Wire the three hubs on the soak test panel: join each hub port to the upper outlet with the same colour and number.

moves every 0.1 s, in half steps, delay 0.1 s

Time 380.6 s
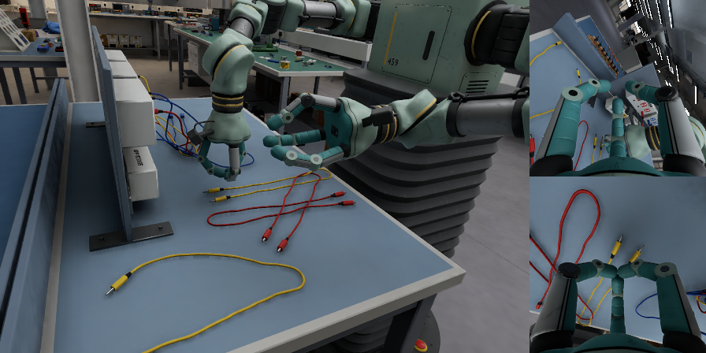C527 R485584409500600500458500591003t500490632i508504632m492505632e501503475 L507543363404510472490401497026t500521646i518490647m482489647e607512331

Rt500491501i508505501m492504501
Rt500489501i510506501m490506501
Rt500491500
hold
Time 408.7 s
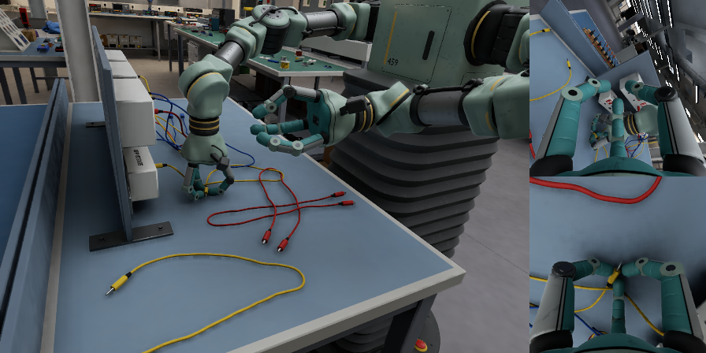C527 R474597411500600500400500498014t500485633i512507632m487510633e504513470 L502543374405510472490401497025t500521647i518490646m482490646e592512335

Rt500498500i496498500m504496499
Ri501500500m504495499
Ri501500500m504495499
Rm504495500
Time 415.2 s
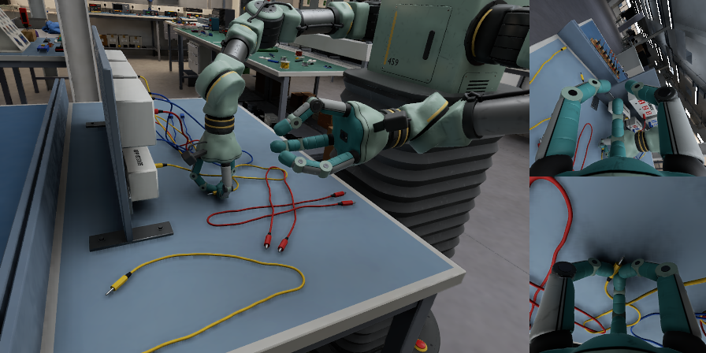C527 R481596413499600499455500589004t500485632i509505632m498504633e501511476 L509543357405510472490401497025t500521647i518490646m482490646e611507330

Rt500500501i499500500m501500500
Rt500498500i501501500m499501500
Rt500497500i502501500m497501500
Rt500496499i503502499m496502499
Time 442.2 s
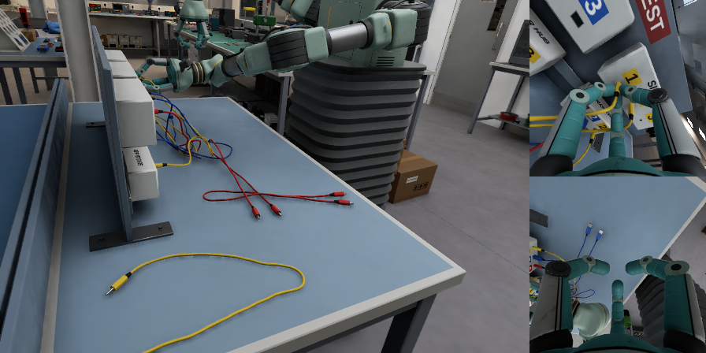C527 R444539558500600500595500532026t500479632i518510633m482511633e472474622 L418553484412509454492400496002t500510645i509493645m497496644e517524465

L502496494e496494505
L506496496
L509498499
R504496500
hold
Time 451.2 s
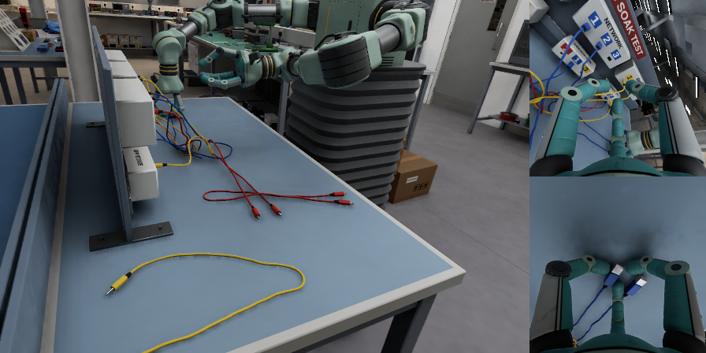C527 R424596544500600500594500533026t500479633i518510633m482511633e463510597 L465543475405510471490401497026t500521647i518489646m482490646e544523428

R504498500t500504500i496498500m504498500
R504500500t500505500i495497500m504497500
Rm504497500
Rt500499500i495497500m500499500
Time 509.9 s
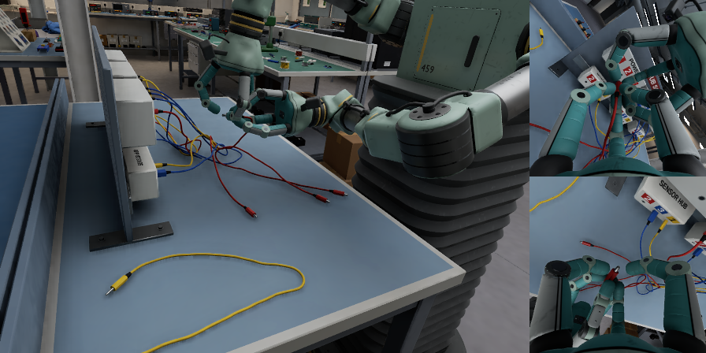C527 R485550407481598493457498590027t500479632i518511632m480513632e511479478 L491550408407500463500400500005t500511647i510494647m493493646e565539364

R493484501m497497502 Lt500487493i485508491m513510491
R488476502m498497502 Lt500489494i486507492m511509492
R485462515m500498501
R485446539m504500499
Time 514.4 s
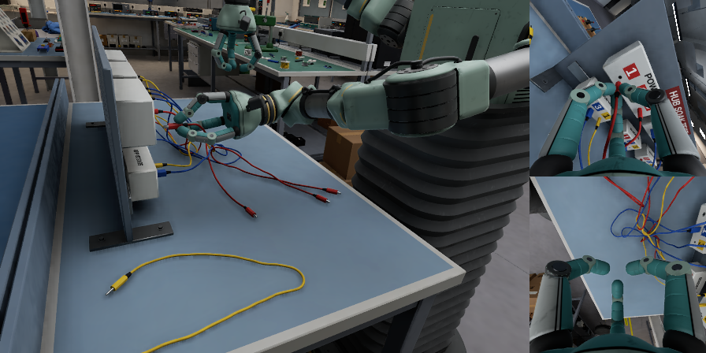C527 R484539469500600500403500525026t500479632i518511632m482510633e517471532 L465552398411511456490401496005t500511647i510494646m493493646e559527369

L483498488
L487496490
L490498493499500502500
L492496494498500504500
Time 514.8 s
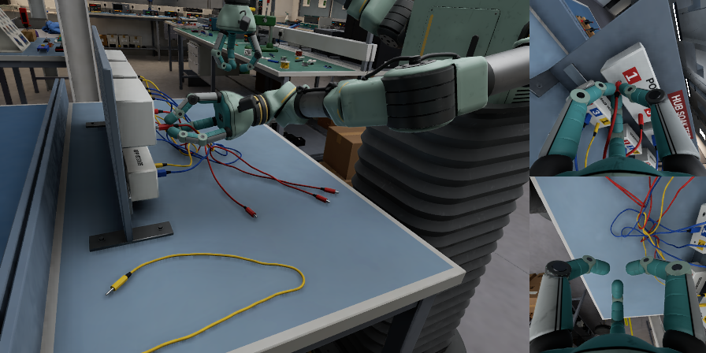C527 R484539469500600500403500525026t500479632i518511632m482510633e517471532 L462552396411511456490401496005t500511647i510494646m493493646e558525370

L494498493t500488494i486508492m512510492
L495498491498500504500t500487493i484509491m514511491
Lt500485492i483510489m516512489
Li482511489
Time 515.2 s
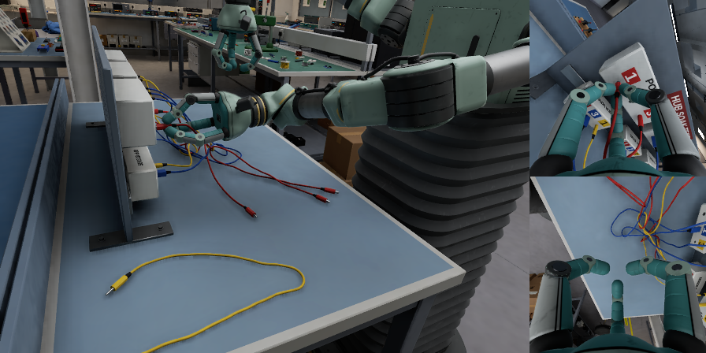C527 R485539470500600500403500525026t500479632i518511632m482510633e517471532 L461552396411509456492400497005t500510647i510494646m493493646e558525371

hold
hold
L495496491
L490496487
L486496483
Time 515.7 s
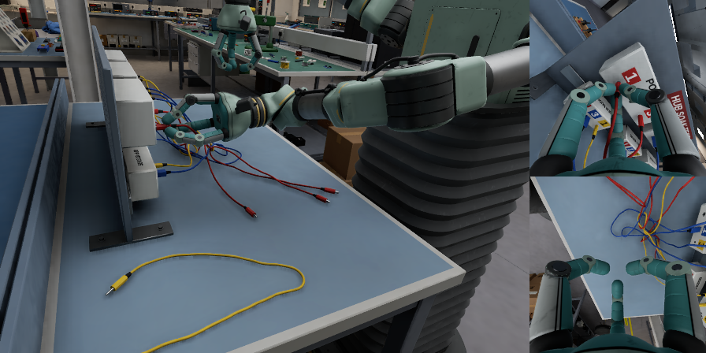C527 R485539470500600500403500525026t500479632i518511632m482510633e517471531 L461552396410508456492400497005t500510647i510494646m493493646e558526371

L483496479
L481496479
L483496479
hold
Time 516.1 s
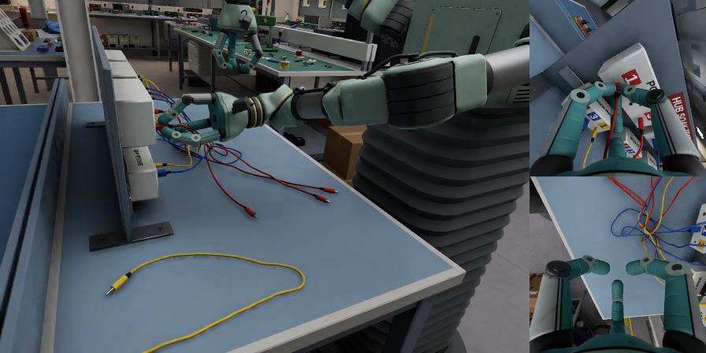C527 R485539470500600500403500525026t500479632i518511632m482510633e517471531 L459552395410508457492400497005t500510646i510494646m494493646e558525371

hold
hold
L495496487
L501496492
L504498495
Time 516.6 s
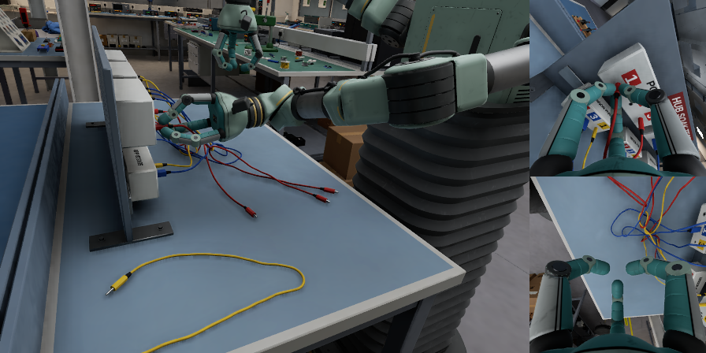C527 R485539470500600500403500525026t500479632i518511632m482510633e517471531 L459552395410508457492400497005t500510646i510494646m493493646e558525371

L507498499
R504496500 L507498499
hold
hold
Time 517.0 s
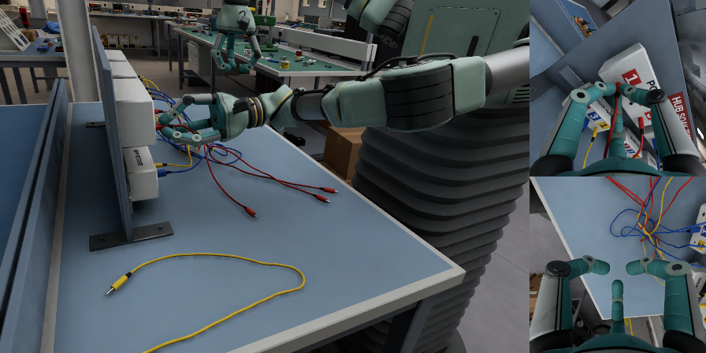C527 R484539469500600500403500525026t500479632i518511632m482510633e517471531 L460552395411508456493400497005t500511647i510494646m493493646e558526371

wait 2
Lt500489495i487508493m511509493
Lt500487493i486508491m513510491
Lt500486493i484509490m515511490
Lt500487493i485508491m513510491
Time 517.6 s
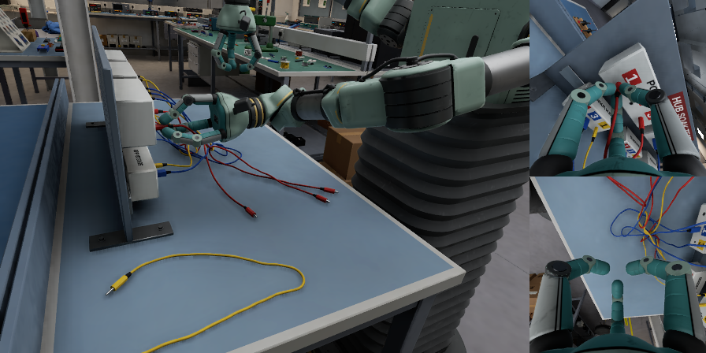C527 R484539470500600500403500525026t500479632i518511632m482510633e517471532 L460553395411508456493400497005t500511647i510494646m493494646e558526371

Rt500504500i497498500m504498500 Li485509491m514510491
Ri496497500 Lt500492495i490506494m508507494
Rt500504500m504498500 Lt500502498i500500498m497501498
Rt500504500i496497500m504498500 Lt500509499i507496500m490496500
Ri496498500m504498500 Lt500509500i509495501m489495501
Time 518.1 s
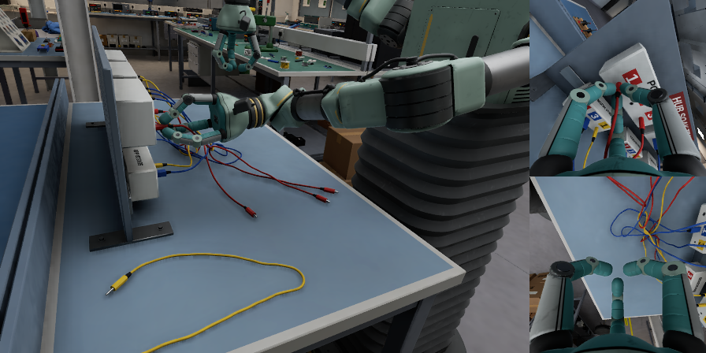C527 R484539470500600500403500525017t500484632i514508632m486508633e517471532 L460553395411508456492400497008t500513646i510494646m491494646e558526371

Rt500504500i496498500m504498500 Lt500508501i508495501m491496501
Rt500504500i496498500m504498500 Lt500503501i504498501m496498501
Rt500504500i497498500m503498500 Li501499500
Rt500501499i497498498m503498498
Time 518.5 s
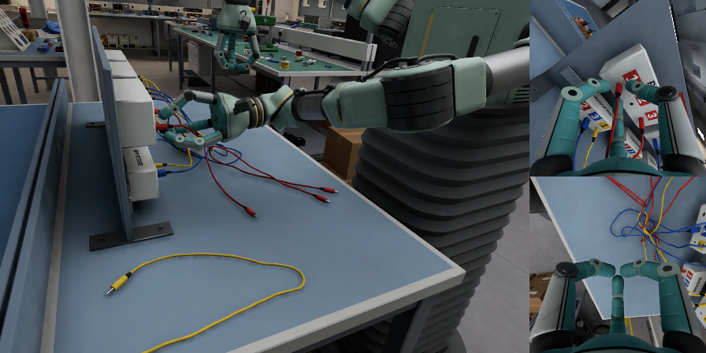C527 R485539469500600500403500525007t500488632i510506632m490506633e517471532 L460553395411508456492400497027t500522647i518490647m481489647e558526371

Rt500501500i499499500m501499500
Rt500502499i497498498m504498498
Rt500505497i493496496m507496495 L507496499
Rt500501500i499500500m501499500 L510496502
Rt500499501i501501501m498501501 L515496504
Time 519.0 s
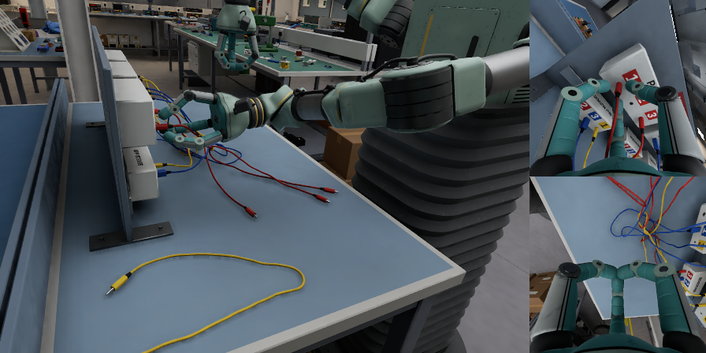C527 R484539470500600500403500525000t500491631i506503631m494504631e517471532 L460552395411508456493400497027t500521647i518489647m481489647e558526371

L523496508e501500498
Ri501501501 L539492515e503502493
R503498497 L558482523
R508502482500494500500 L574454530500502500500
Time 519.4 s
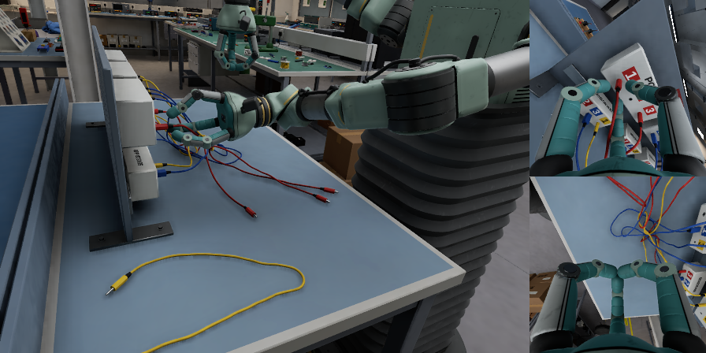C527 R484539470500600500403500525003t500490632i508505632m492504632e517471532 L465552397411508456492400497027t500521647i518489647m481489647e558526370

R514508462500488500500 L584428527500506500500
R523516427500476500500 L591420500500508500500
R530524400500466500500 L597436461500508500500
R535532378500458500500 L597466422500508500500e558486395
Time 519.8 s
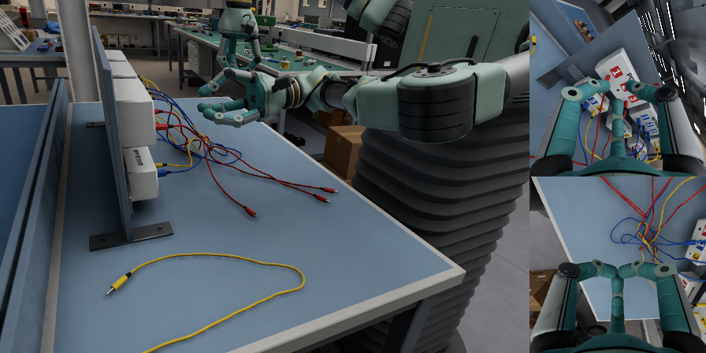C527 R486541462500600500401500516003t500490632i508505632m492504632e515471527 L479541400409509459492400497027t500521647i518489647m481489647e561526363

R536534370500454500500 L592490398500508500500e574484384
R536534370500454500500 L588502387500506500500e584472381
R536534370497454501500 L586508387500506500500
R537534372497454501500 L585506389500506500500
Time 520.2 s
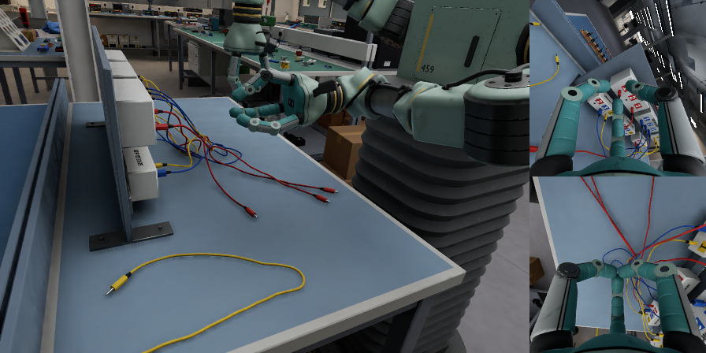C527 R492548439500600501401501488003t500490632i508505632m492504632e511473508 L495540383407509464491400497027t500521647i518489647m481489647e573524343

R537534372497454501500 L584506390501508498500
R537536372500454500500 L583508392501508498500
R535538373500454500500 L580508395501508498500e628456416
R525554382500458500500 L571508406500506500500e618462433
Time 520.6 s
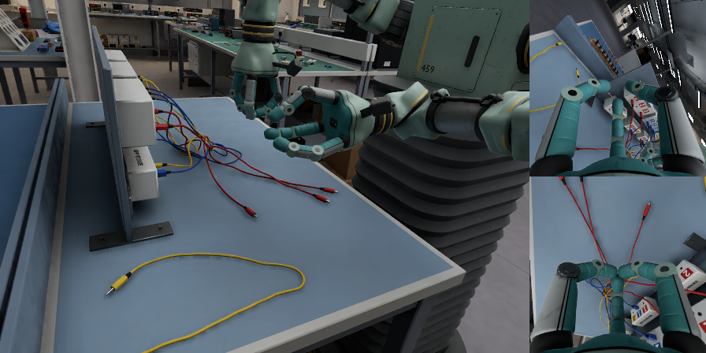C527 R499554416500600501408500461003t500490632i508505632m492504632e510477487 L509541364406510468491400497027t500521647i518489647m481489647e593519325

R511574398497464501500 L559504423500504500500e599466451
R492596427497476501500 L542502448
R478606456 L526500470500502500500
R472600479 L512498488
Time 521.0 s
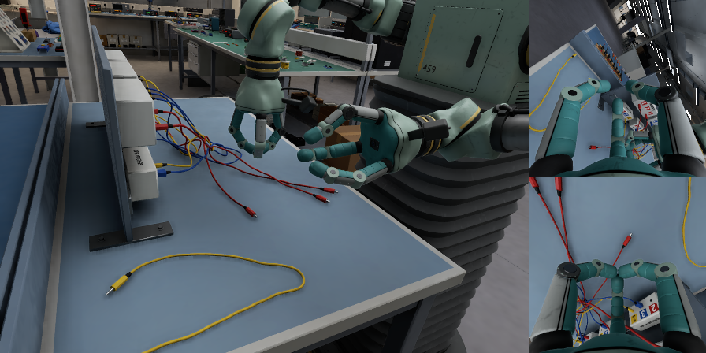C527 R500568399500600501418500443003t500490632i508505632m492504632e512487467 L519543350405510471490401497027t500521647i518489647m481489647e612513315

R474584489
R483558495
R490536498
hold
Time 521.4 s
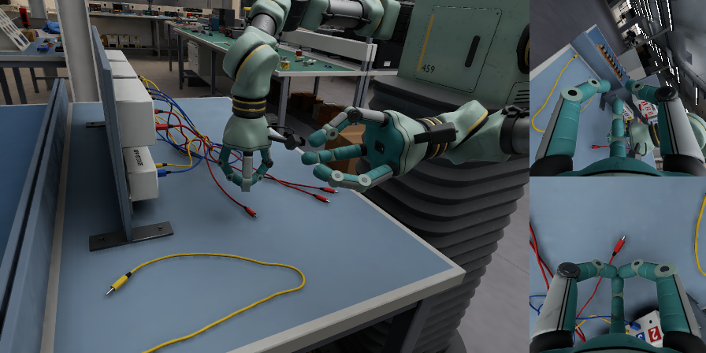C527 R496582396500600500418500443003t500490632i508505632m492504632e513499461 L520543349405510471490401497027t500521647i518489647m481489647e616512314

R499504502
hold
hold
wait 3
R502496505 L500498504
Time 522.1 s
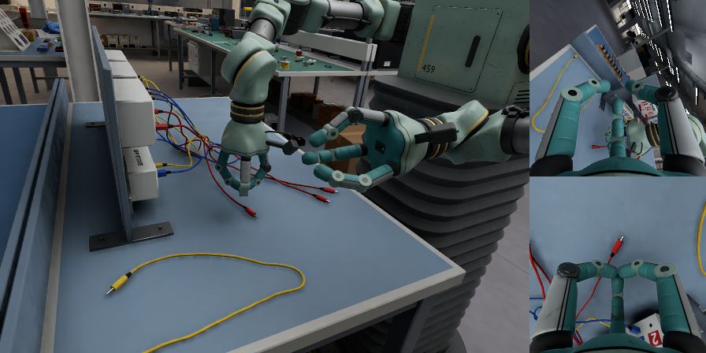C527 R495584396500600500418500443003t500490632i508505632m492504632e513501460 L520543349405510471490401497027t500521647i518489647m481489647e616512314

R501496507 L499498506
hold
hold
hold
Rt500497500i503501500m498502500
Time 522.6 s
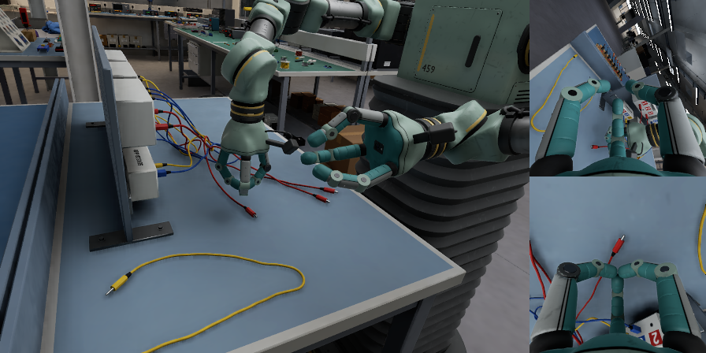C527 R495584396500600500418500443003t500490632i508505632m492504632e513501461 L520543350405510471490401497027t500521647i518489647m481489647e615512314

Rt500489500i510506500m490506500
hold
hold
hold
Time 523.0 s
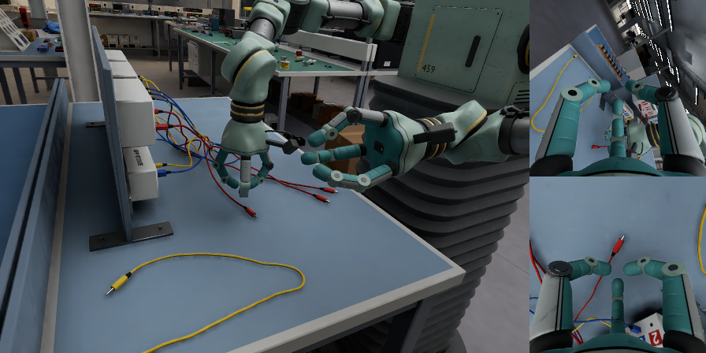C527 R495584396500600500418500443022t500481632i516510632m484509632e513501461 L520543350405510471490401497027t500521647i518489647m481489647e615512314

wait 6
R506504501
R511512496500498500500
R522528485
R529542478500496500500
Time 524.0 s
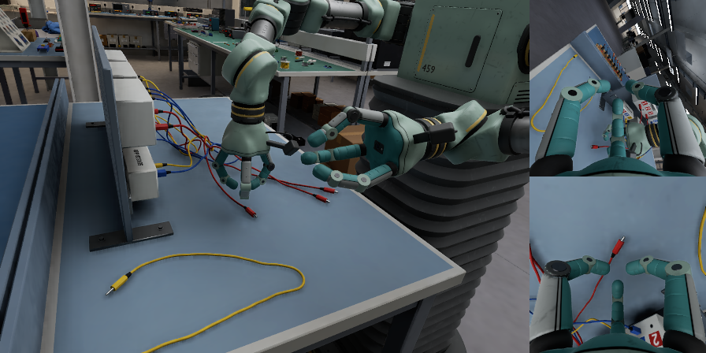C527 R496585396500600500418500443026t500479632i518511632m482511632e513502461 L520543350405510471490401497027t500521647i518489647m481489647e615512314

R528548480
R519542486
R511530496
R504520502
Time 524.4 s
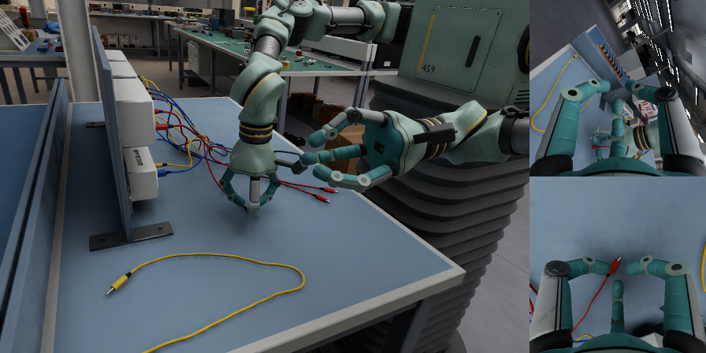C527 R500593392500600500419500441026t500479632i518511632m482511632e515507456 L520543349405510471490401497027t500521647i518489647m481489647e615512314

R502514505
R503508503
R503504503
hold
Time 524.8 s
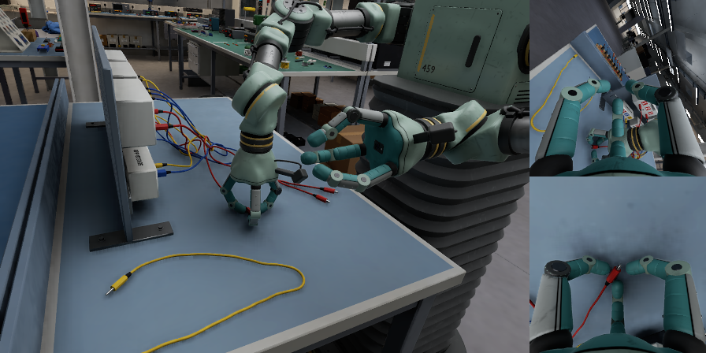C527 R500596392500600500419500441026t500479632i518511632m482511632e516510456 L520543350405510471490401497027t500521647i518489647m481489647e615512314

R501498503
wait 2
R503498503t500503500i498499500m502499500
Rt500506500i496497500m504498500
hold
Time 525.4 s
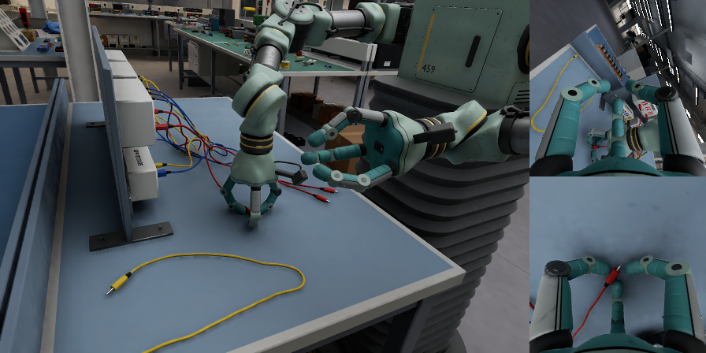C527 R500597392500600500419500441025t500480632i518511632m482510632e516510455 L520543350405510471490401497027t500521647i518489647m481489647e615512314

Rt500504500i496497500m504498500
Rt500503500i496498500m504497500
Rt500498500i496498500m500499500
Rt500499500i499500500m501499500
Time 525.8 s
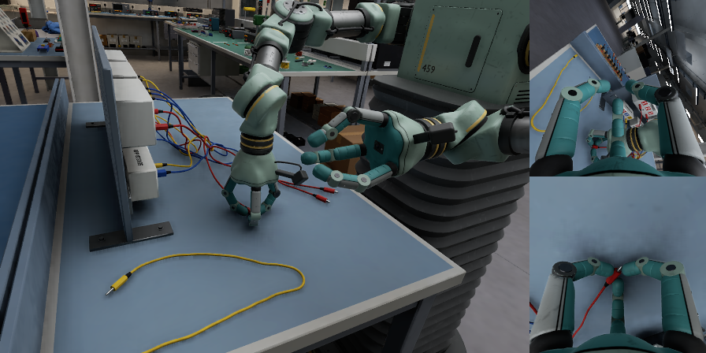C527 R500597392500600500419500441015t500485632i513507633m486508633e516510455 L520543350405510471490401497027t500521647i518489647m481489647e615512314

Rt500503498i497498497m505497497
Rt500507496i493496494m508495494
Rt500508495i491495493m510494493
Ri493495495m507495495
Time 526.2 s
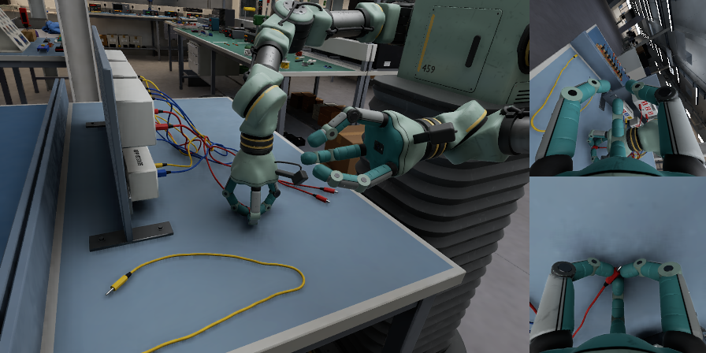C527 R500597392500600500419500441010t500485632i510506631m489507631e516510455 L520543350405510471490401497027t500521647i518489647m481489647e615512314

Rt500507496i496495497m504496497
Rt500506498i499495499m501496499
hold
R501492503t500506497
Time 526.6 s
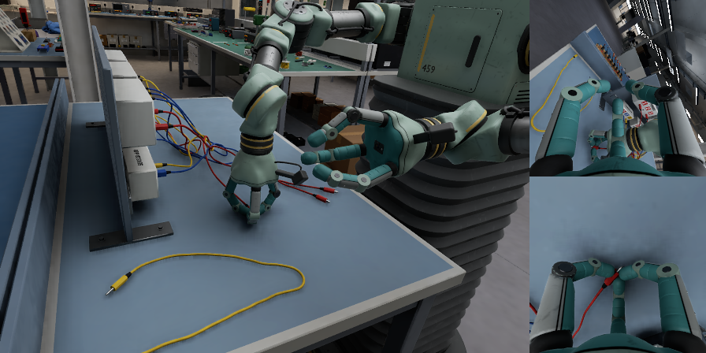C527 R500597392500600500419500441007t500486632i508507630m491507630e516510455 L520543350405510471490401497027t500521647i518489647m481489647e615512314

R503484503
R505462504
R509438508
R515404511
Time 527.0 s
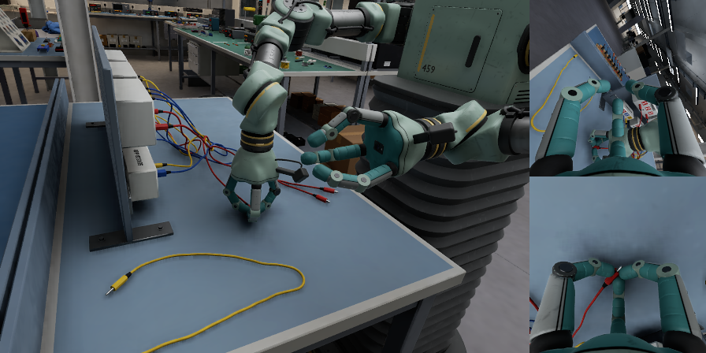C527 R500595392500600500419500441008t500486632i508507631m491507631e515508456 L520543350405510471490401497027t500521647i518489647m481489647e615512314

R520382515 L502496505
R514370519500506500500t500506495i499494498m501495498
R502378527500516500500
R491406527498544504500t500507495i499493498
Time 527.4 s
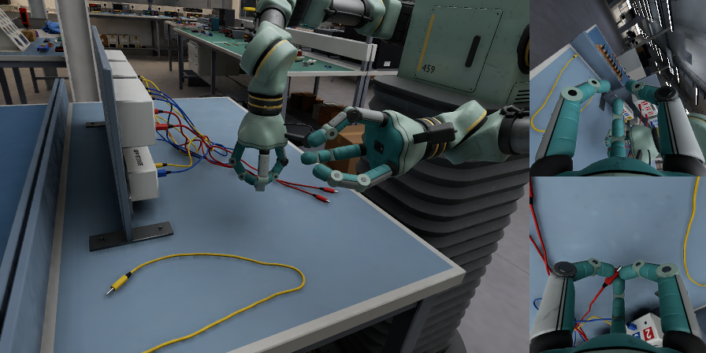C527 R503576393500600500419499442008t500486632i508506631m491507631e514495460 L520543350405510471490400497027t500521647i518489647m481489647e615513314

R483434525497572507500i500494498 L500496504
R480454522494594508500m500496498 L497496518
R473460523492600509500m501495498 L491496535
R470462524490600509500t500508495i498493497m502494497 L483498569
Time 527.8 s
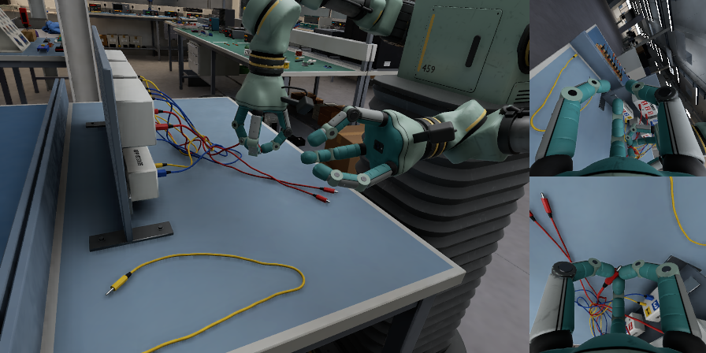C527 R500563397496600499403496475007t500486632i508506631m491507631e513485466 L520543350405510471491400497027t500521647i518489647m481489647e615513314

R467464527488600508500t500509494i497492496 L475498598e405536544
R464466528486600507500m503493496 L469498622e386550562
R463468530484600506500 L465498633e379558579
R464468528484596506500t500508495 L465498637e385566590
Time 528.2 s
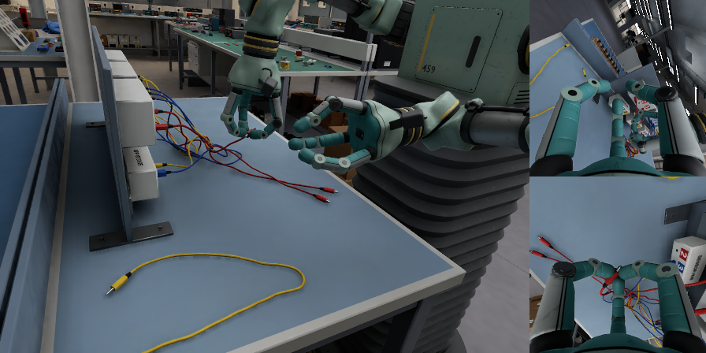C527 R494557401489599496407491535007t500486631i508506631m491507631e512481472 L516543365405510471490401497027t500521647i518489647m481489647e600518321

R468470523484588506500 L466498635499500502500e394568600
R474472519485574504500 L469498628e408562602
R479478517488560503500 L472498616e422552599
R486484513490542502500t500506496i500495498m499495499 L478498597e439538585
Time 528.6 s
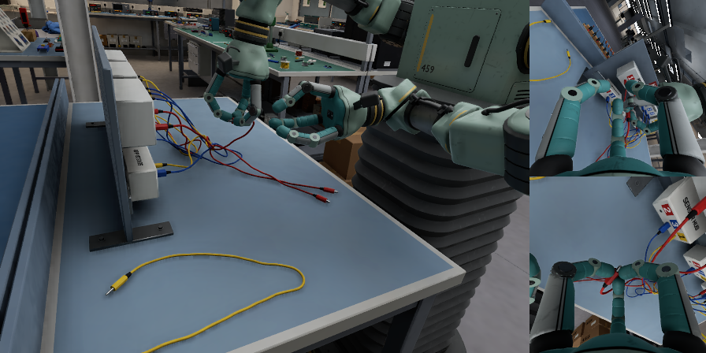C527 R487552405483598494439494579007t500486631i508506631m491507631e511479477 L509543388405510471491400497027t500521647i518489647m481489647e581531338

R492490508495528502500 L482498577
R497494503497514501500t500507496 L488498554
Rt500508495 L494496534
L499496517
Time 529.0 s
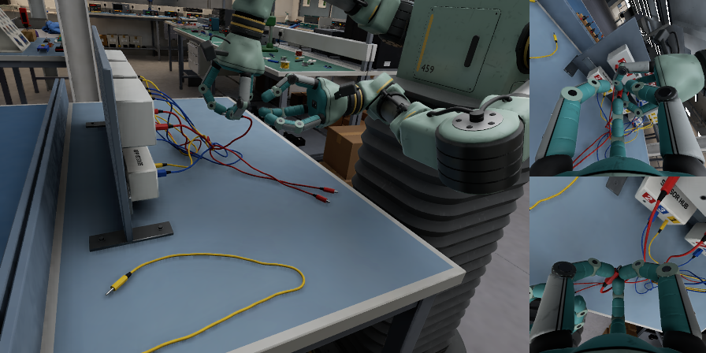C527 R485550407481598493457498590008t500486632i508506631m491507631e511479479 L505543403405510471491400497027t500521647i518489647m481489647e572538351

hold
R504498502
hold
hold
hold
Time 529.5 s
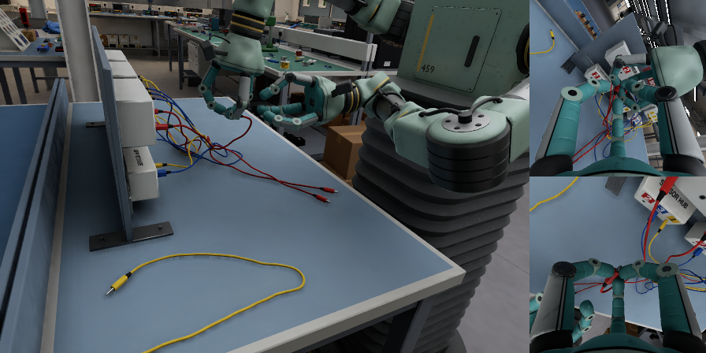C527 R485550407481598494457498590008t500486631i508506631m490507631e511479479 L504543405405509471491400497027t500521647i518489647m481489647e571538353

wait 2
L503498499
R503498499
hold
L504496500
hold
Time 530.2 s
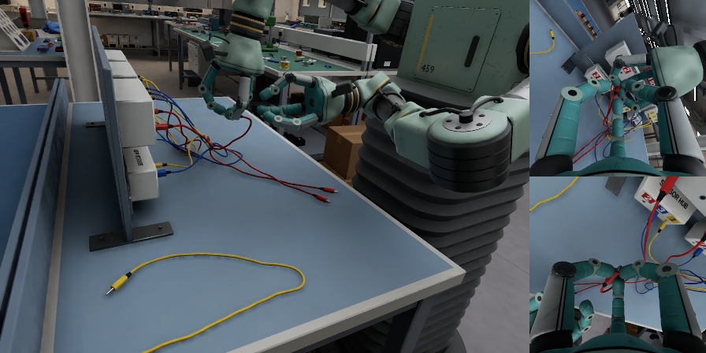C527 R485550407481598494457498590008t500486631i508506631m490507631e511479479 L504543405405509471491400497027t500521647i518489647m481489647e571538353

hold
R504496502
L500498504
L495500511499498502500
L484506522498498504500
L473516532499496508500
